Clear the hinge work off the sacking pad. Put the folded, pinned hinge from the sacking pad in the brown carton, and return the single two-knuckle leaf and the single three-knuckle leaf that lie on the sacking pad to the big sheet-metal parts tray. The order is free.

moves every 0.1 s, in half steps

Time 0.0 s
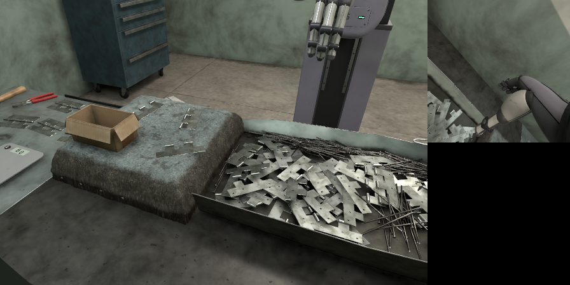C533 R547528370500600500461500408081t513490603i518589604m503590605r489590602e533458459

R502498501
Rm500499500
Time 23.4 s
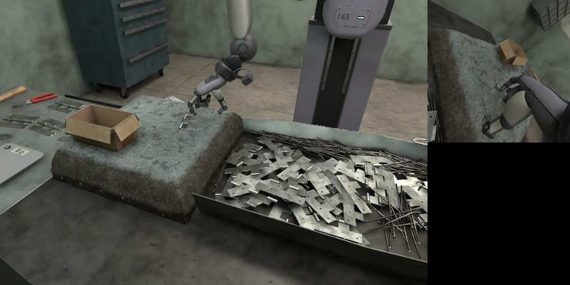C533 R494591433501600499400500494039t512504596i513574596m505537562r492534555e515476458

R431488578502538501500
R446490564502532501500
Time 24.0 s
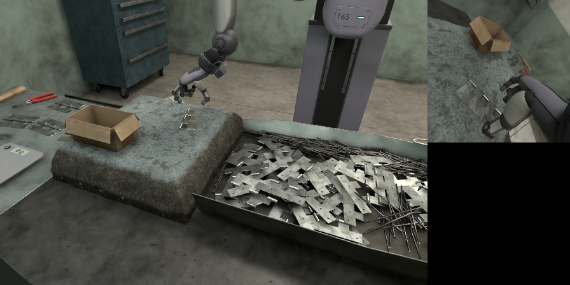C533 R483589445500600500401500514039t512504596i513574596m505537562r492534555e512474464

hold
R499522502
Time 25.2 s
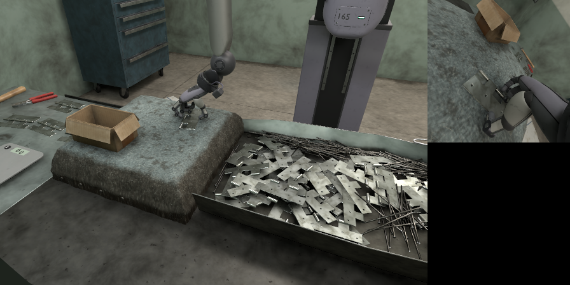C533 R482603446500600500401500515031t512509591i513570591m505537562r492534555e507487460

Rt501503500i501495500
Rt500499500i500495500
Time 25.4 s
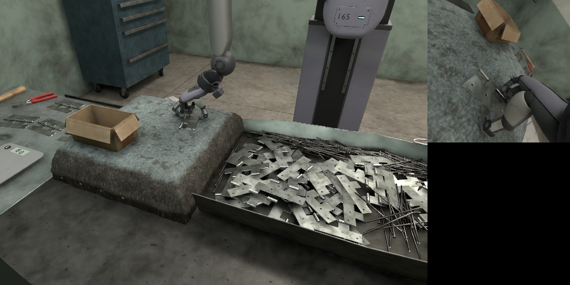C533 R482603446500600500401500515030t513510591i513567591m505537562r492534555e507487460

Ri500495500
Rt500503500i500498500
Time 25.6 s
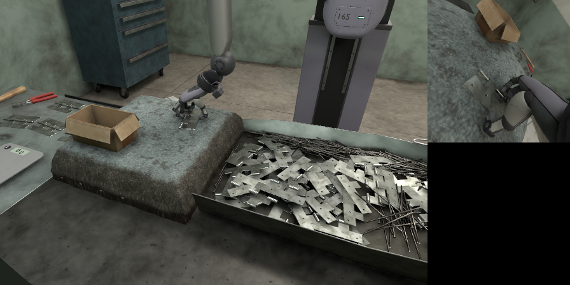C533 R482603446500600500401500515029t512509591i513566591m505537562r492534555e507487460

Rt501510499i501492498m500500498r500500498
Rt502517497i502487496m500500497
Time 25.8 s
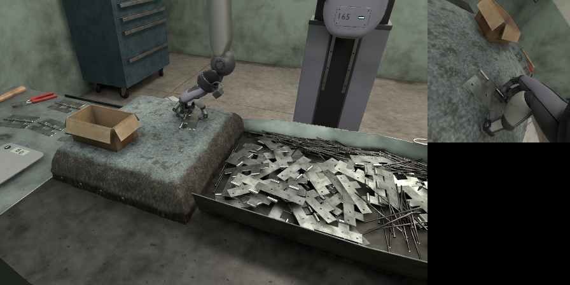C533 R482603446500600500401500515028t512511591i513565591m505537561r492534554e507487460

Rt502518496i503484495r500500497
Rt502518496i503483495m500500497
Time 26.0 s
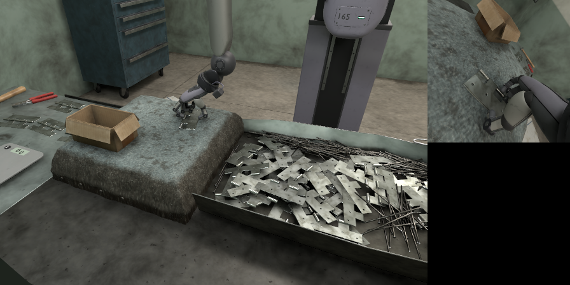C533 R482603446500600500401500515027t513512591i514566591m505537559r492534553e507487460

Rr500500498
Rt501518495m500500497r500500498
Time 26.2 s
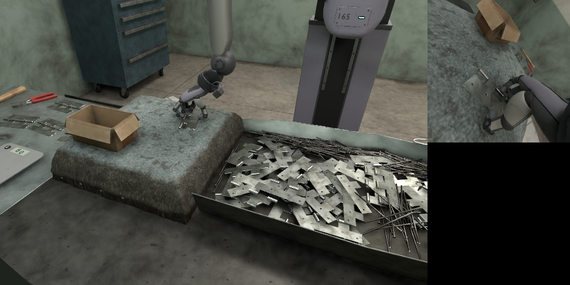C533 R482603446500600500401500515027t513512591i514566591m505537558r492534551e507487460

Rr500500498
hold
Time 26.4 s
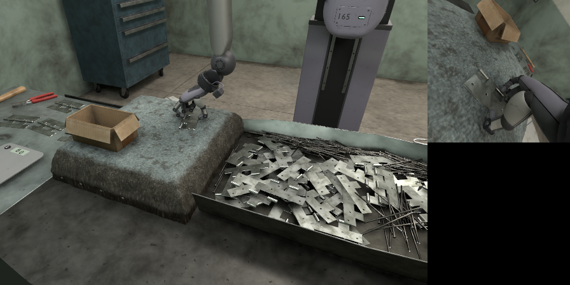C533 R482603446500600500401501515027t513512591i514566591m505537556r492534550e507487460

Rm500500498r500501498
hold
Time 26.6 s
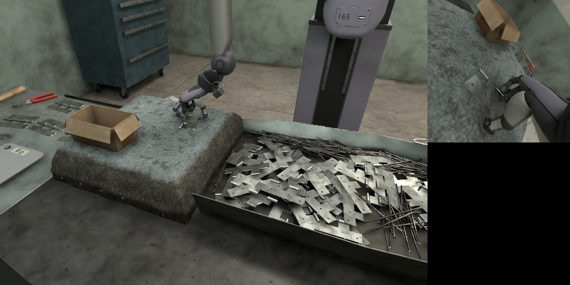C533 R482603446500600500401500515027t513512591i514566591m505537555r492534549e507487460

R498496499e496498507
R498486499m500501498r500501498
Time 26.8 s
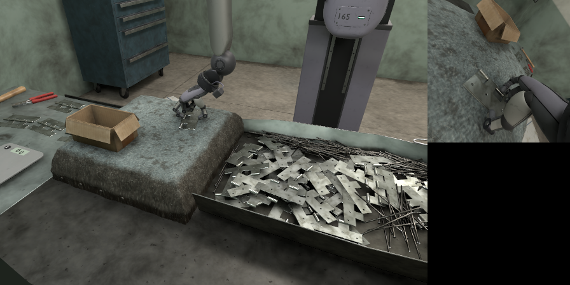C533 R482603446500600500401500515027t513512592i514566591m505537554r492535548e507487461

R500472500
R500458500499498502500
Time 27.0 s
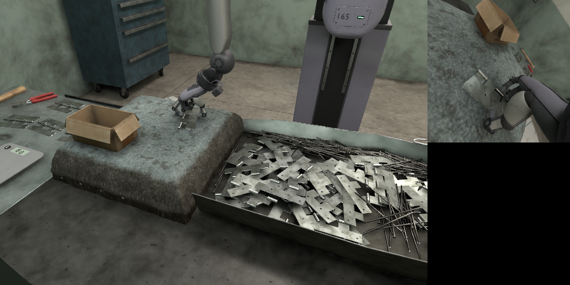C533 R482601446500600500401500515027t513512592i514566592m505538553r492535547e507486462

R495448497499494502500
R483444490498486503500
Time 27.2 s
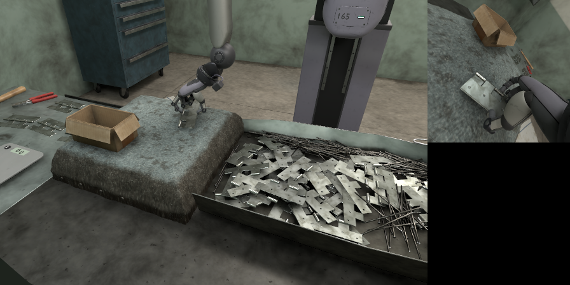C533 R482597445500600500401500513027t513513592i514566592m505538553r492535547e508483463

R464446482500476504500
R447448472499464506500
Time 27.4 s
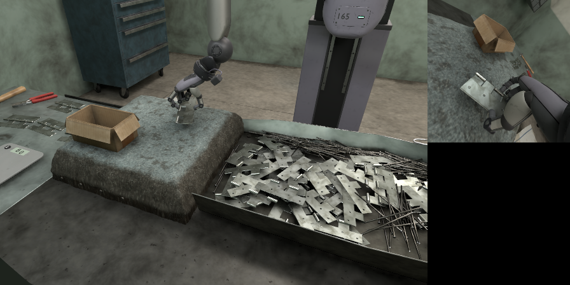C533 R479593444499600499400499507027t513513592i514566592m505538553r492535547e509479464

R434450467499456506500
R427450463496452507500
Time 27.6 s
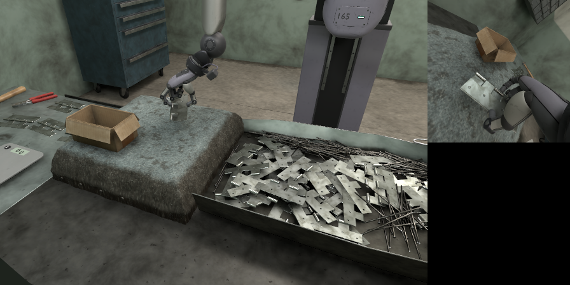C533 R473589441497600499400497495027t513513592i514566592m505538553r492535547e509477466

R425452462496450507500
R423452461495448509500
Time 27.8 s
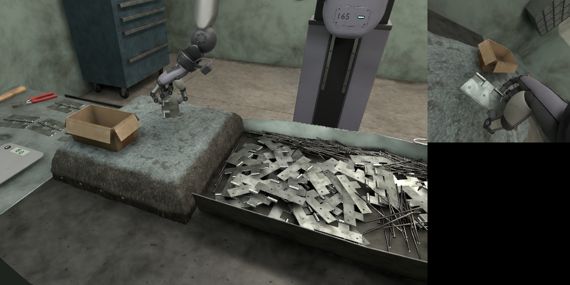C533 R467586438496600497402496481027t513513592i514566592m505538553r492535547e509475469

R421456460496448507500
R419458461495448509500
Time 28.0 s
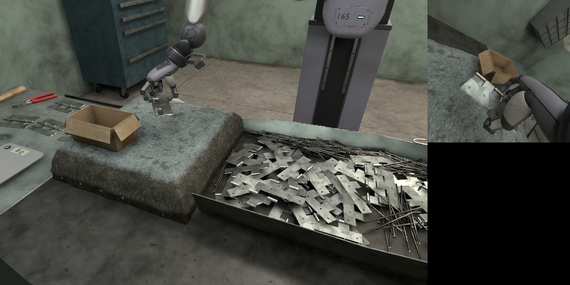C533 R461582435495600495406493467027t513513592i514566592m505538553r492535547e508475473

R419462461498448508500
R417466460497448510500
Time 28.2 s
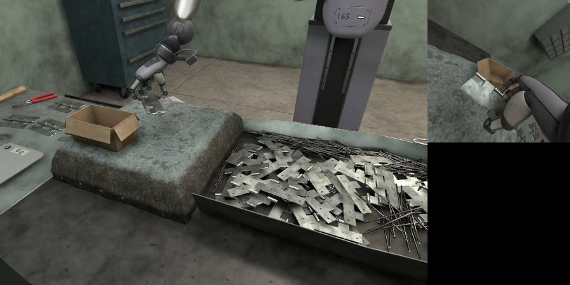C533 R454580432493600494412491454027t513513592i514566592m505538553r492535547e506476476

R417470460497448510500
R415474459495448509500
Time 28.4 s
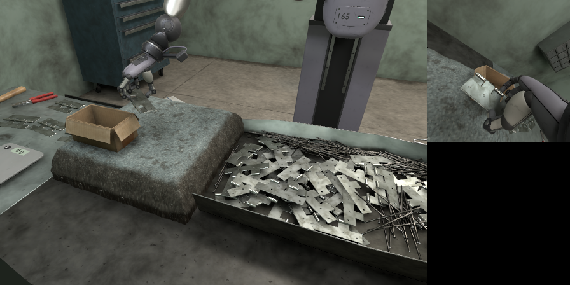C533 R447578428492599492419489442027t513513592i514566592m505538553r492535547e503479480

R415478459496450507500
R415480459496450507500
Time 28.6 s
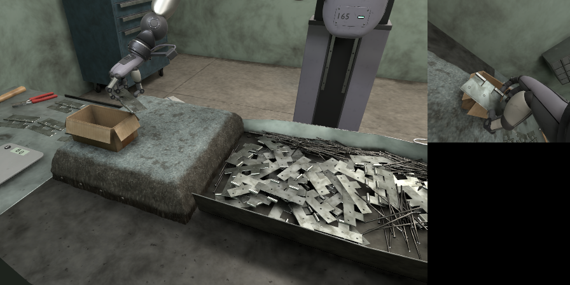C533 R441576424492599489429487431027t513513592i514566592m505538553r492535547e500484484

R419484464496454507500
R427484470496460507500
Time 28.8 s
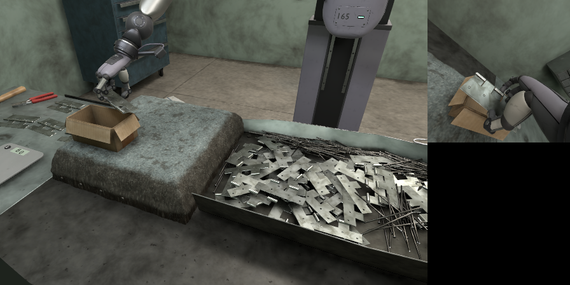C533 R434575421492599488438485423027t513513592i514566592m505538553r492535547e498491486

R438486479496468507500
R452488484497474505500t503517494r500501500
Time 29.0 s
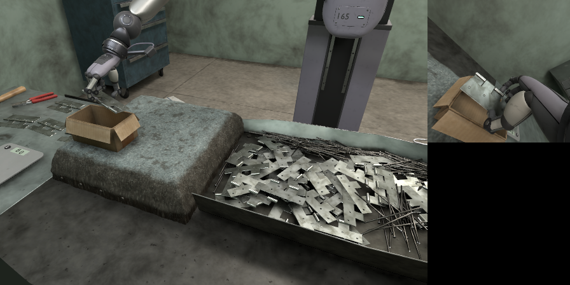C533 R429574419492599486446484417027t513513592i514566592m505538553r492535547e496498486

R469490489
hold
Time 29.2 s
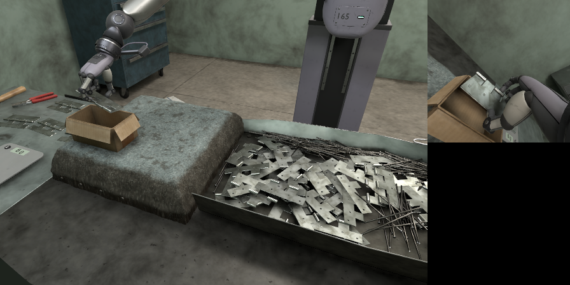C533 R426574419491599486450483415027t514512592i514566592m505538553r492536547e496503484

R497496498499496502500
hold
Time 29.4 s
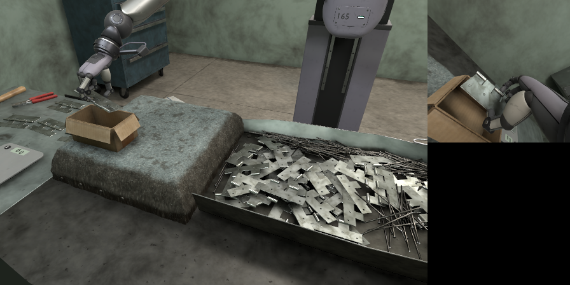C533 R426574418491599485451483415027t514512592i514566592m505538553r492536547e496504484

hold
hold
hold
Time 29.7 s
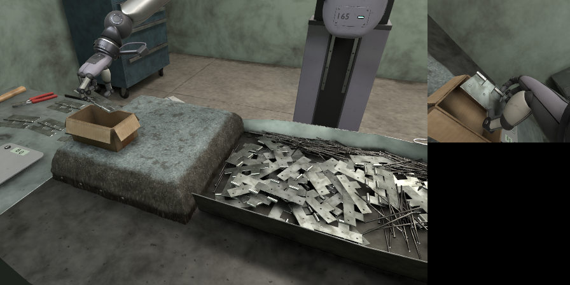C533 R426574418491599485451483415027t514512592i514566592m505538553r492536547e495504484

R502524505507500495500
R500548509514500492500
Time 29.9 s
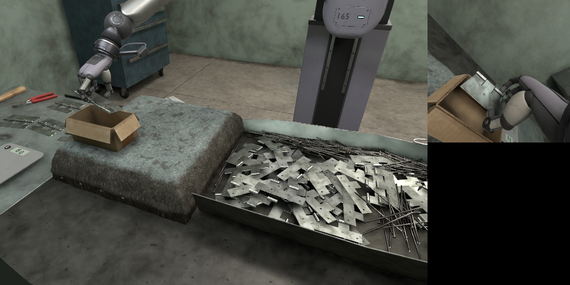C533 R426575419492599487451485414027t514512592i514566592m505538553r492536547e495504483

R500560509514500492500
R502556505510500494500t500513495i501487496
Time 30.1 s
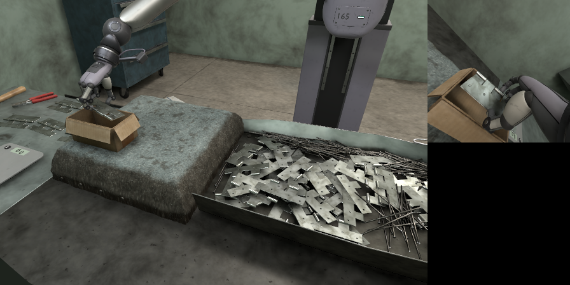C533 R426581420495599491451490414027t514512592i514566592m505538553r492536547e496508480

R502536504t500505499i500495499
Rt500499500i500501500
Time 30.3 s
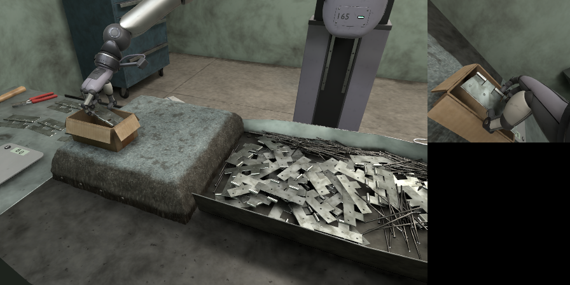C533 R426584420496600492450491414027t514512592i513566592m505538553r492536547e496511478

Rt499498500i500502500
Rt500496501i500504500
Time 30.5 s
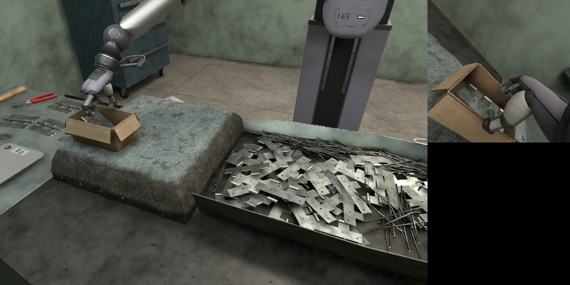C533 R426584420496600492450491414029t514511592i514567592m505538553r492536547e496512478

Rt499495502i499505502m500499504r500499503
Rt499496501m500499506r500498505
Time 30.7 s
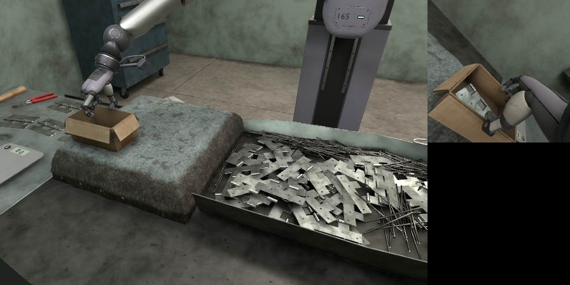C533 R426584420496600492450491414034t514508594i513571593m505537555r492536549e496512477

Rt499498500m500499506r500498506
Rt501499499m500500505
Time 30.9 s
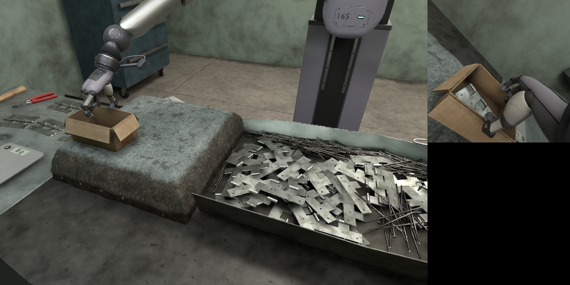C533 R426584420496600492450491414035t513507593i513572594m505536559r492534552e496512477

Rr500500503
Rt499500500
Rt499500500m500500501
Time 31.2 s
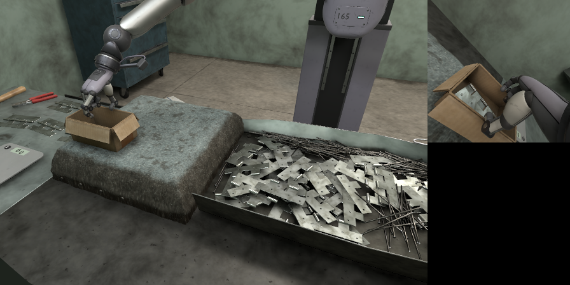C533 R426585420496600492450491414035t513507593i513572594m505537561r492534554e496512477

Rm500500501r500500501
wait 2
R503474499t500498502i500502502
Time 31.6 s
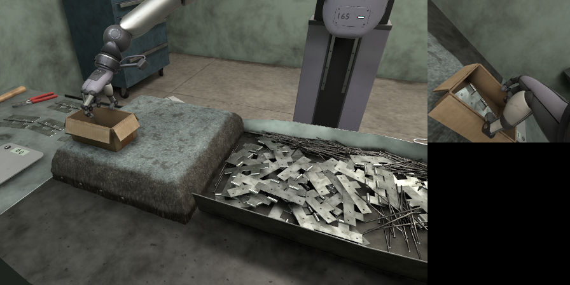C533 R426584420496600492450491414035t513507593i513572594m505537562r492534555e496512477

R503448499t500497503i500504504
R503416499t500494508i500509510
